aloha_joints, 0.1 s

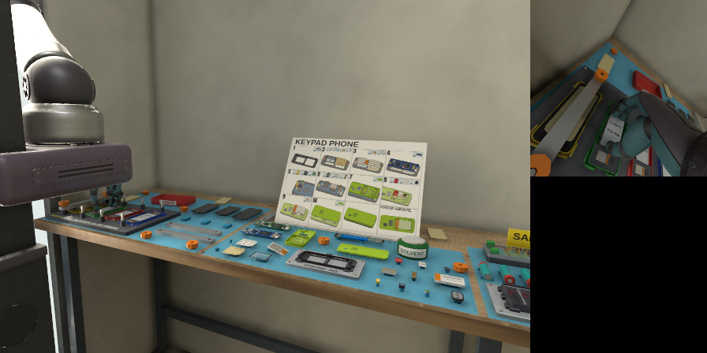R joints -70 58 -19 109 -100 17 162, 399 320 833, 0 0 -100, 100 -3 0, 45, tips 14 11 124, 24 69 125, 7 72 125, -10 43 56, -22 42 51. Torso joints 765. Base. Camera -368 -639 1130, 89 43 -17, 44 -90 2
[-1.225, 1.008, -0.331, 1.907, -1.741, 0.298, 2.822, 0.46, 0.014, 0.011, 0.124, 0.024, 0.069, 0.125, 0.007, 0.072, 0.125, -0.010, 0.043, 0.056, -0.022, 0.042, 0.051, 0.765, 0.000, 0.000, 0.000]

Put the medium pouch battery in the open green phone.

[-1.225, 1.008, -0.331, 1.907, -1.740, 0.298, 2.821, 0.47, 0.016, 0.014, 0.124, 0.024, 0.078, 0.125, 0.007, 0.079, 0.125, -0.010, 0.041, 0.064, -0.021, 0.041, 0.056, 0.765, 0.000, 0.000, 0.000]
